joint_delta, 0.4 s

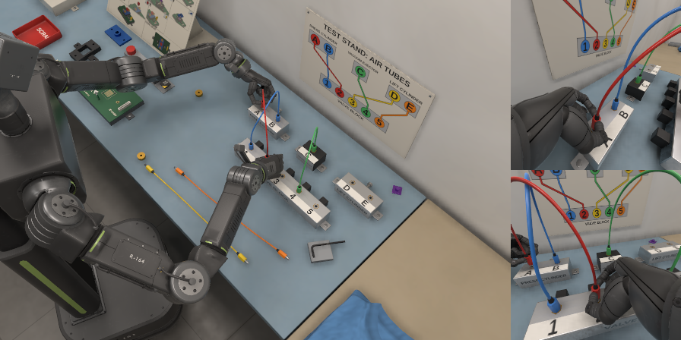R joints 49 39 -61 95 -135 42 -102, 605 -78 57, 8 67 -73, 99 -16 -4, 3, tips 14 28 90, 15 49 92, 6 38 54, -8 36 48, -18 35 44. L joints 49 17 -26 58 67 -62 13, 669 102 60, -16 -66 -73, -98 16 7, 2, tips 17 -29 90, 17 -49 91, 5 -38 53, -8 -36 47, -18 -35 43. Torso joints 676. Base. Camera 305 -760 1235, 19 48 -86, 93 -38 -1

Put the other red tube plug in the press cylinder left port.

R496498499494497493499497t503522485i504480485m500500500r499500499l500500499 L495500501497501504494498t502477486i503520485m500500501r500501500l500500500 B500500500
